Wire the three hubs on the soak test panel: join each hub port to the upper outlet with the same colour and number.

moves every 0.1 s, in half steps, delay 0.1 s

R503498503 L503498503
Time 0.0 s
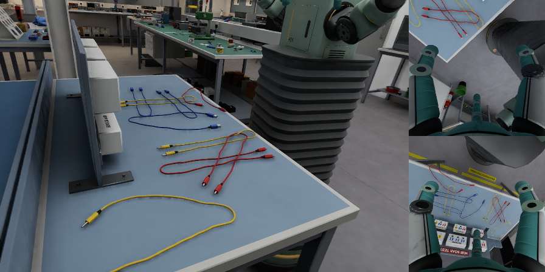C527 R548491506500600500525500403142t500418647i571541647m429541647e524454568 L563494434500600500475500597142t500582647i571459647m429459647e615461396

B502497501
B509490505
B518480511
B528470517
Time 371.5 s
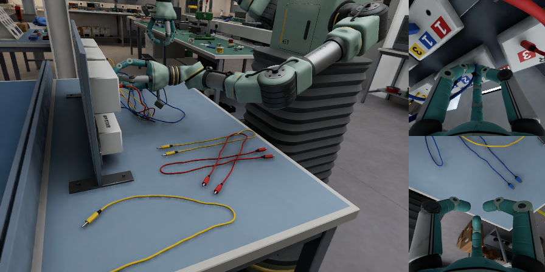C527 R464539514500600500458500591026t500479632i518510633m482510633e496471577 L440553438405500468532496405006t500508646i511493647m489495646e552545414

Lt500513501i507496500m493495500
Lt500512501i507496500m493494500
Lt500506501m495496501
Lt500501500
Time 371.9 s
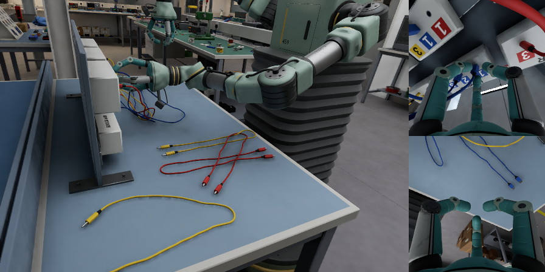C527 R464539514500600500458500591026t500479632i518510633m482510633e496471577 L441553438405500468532496405024t500521646i517490646m483490646e552545414

Lm500500501
L504496502
L510496502
L517496505i499500500
L527496507
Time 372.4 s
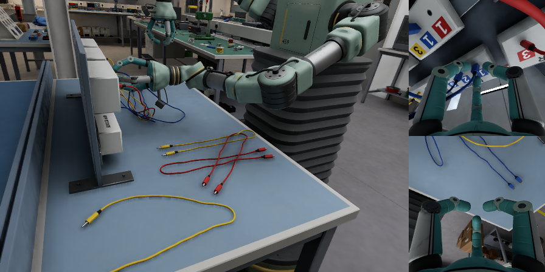C527 R464539514500600500458500591026t500479632i518510633m482510633e496471577 L441553438405500468532496405026t500521646i519489646m482489647e552545414

L539488515496500498500
L559476525491500496500
L574452530475500492500
L586428528455502483500e510472463
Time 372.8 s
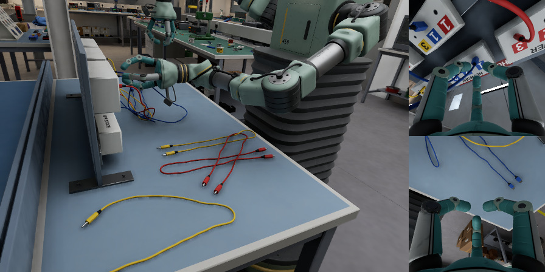C527 R464539514500600500458500591026t500479632i518510633m482510633e496471577 L448551441405501468532492406026t500521646i518489646m482489647e555547412

L592420505435504474500e512448442
L599438467426504470500i499501500e529434417
L603468429424504469500e554436399
L599492406427504473500e573436392
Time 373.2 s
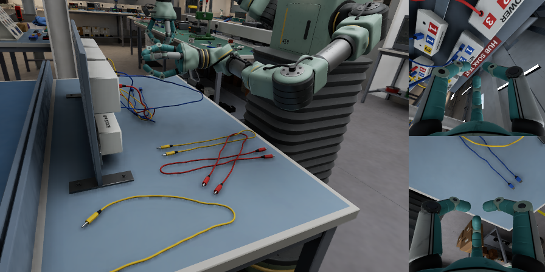C527 R464539514500600500458500591026t500479632i518510633m482510633e496471577 L464539441405503469526454415026t500521646i518489647m482489647e558541403

L595504395429504474500e583430394
L594510392431506473500
L593508394431506473500
L595506395433506473500
